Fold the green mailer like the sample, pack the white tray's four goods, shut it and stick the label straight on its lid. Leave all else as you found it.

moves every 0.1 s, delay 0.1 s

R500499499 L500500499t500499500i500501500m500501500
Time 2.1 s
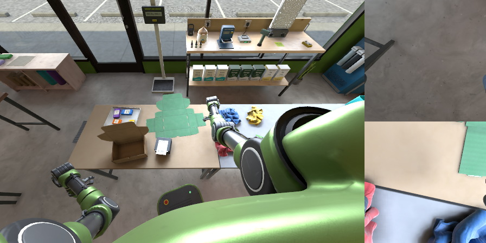C557 R560726388500600500466500594126t500425646i512574647m488574647e551636325 L354726270500600500533500406126t500575645i512426647m488426647e421654243 E480557

R494504500504506501500 L496508503503500503500t500491500i500509500m500509500
R484512503510514503500 L490522508509500507500t500488500i500512500m500512500
R477516502513520504500 L488531513513499510500t500489500i500511500m500511500
R476513500512521504500 L491531516515497511500t500489500i500511500m500511500
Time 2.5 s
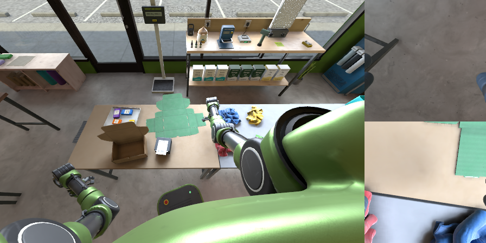C557 R556729389498600507477492597126t500425646i512574647m488574647e550639322 L351732272495600507533508406110t500564646i512437647m488437647e421654242 E480557

R478506497510519504500 L497524520515495510500t500489500i500511500m500511500
R479502495508518504500 L504516523515493508500t500489500i500511500m500511500
R479499493508518504500 L513507526514491506500t500489500i500511500m500511500
R478497491507519504500 L521500529514489504500t500489500i500511500m500511500
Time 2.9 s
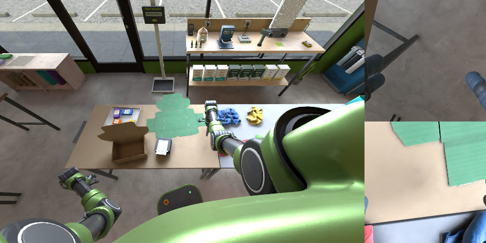C557 R549731389497598518498482598126t500425646i512574647m488574647e549644314 L351738280484596522538526411085t500552646i512450647m488450647e424655241 E480557

R476493488506521504500 L532491534514486502500t500489500i500511500m500511500
R474490486505522504500 L542483540514482500500t500489500i500511500m500511500
R472486483504523504500 L552475545514478498500t500499500i500501500m500501500
R471484482503524504500 L559471548512475495500t500492499i500507499m500507499
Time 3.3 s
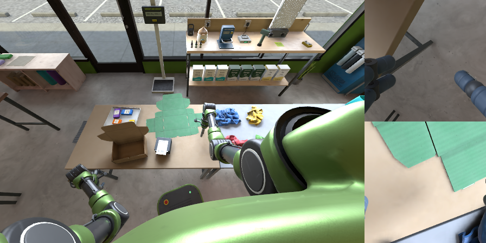C557 R541728385499597525522476595126t500425646i512574647m488574647e547649304 L363734292478592532552539424062t500540646i512461647m488461647e433657237 E480557

R470482480502525505500 L563468548511474493500t500496500i500504500m500504500
R470481480501525505500 L565468548509473491500t500492499i500506499m500506499
R469480479500525505500 L567470548508472489500t500482496i500514498m500514498
R469480478499524505500 L568473549506470487500t500495499i500504500m500504500
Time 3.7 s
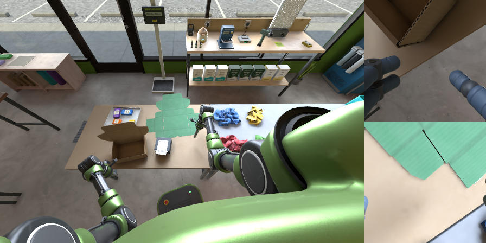C557 R531722380501596526548476584126t500425646i512574647m488574647e546653294 L382724308474590534574541447048t500532645i512467646m488467646e440657233 E480557

R468479478499525506500 L568477550505469486500t500504501i500499501m500499501
R468479478498525506500 L568482551505468485500i500494501m500494501
R467479478497525507500 L566490550505468485500
R467480478496524507500 L563498549505468484500
